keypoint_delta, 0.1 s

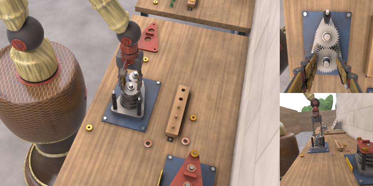R -36 1037 806, 0 100 0, 98 0 -22, 50. Camera 2018, 0 80 59, 100 0 0

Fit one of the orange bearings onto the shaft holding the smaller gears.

R500482499500501500500501501
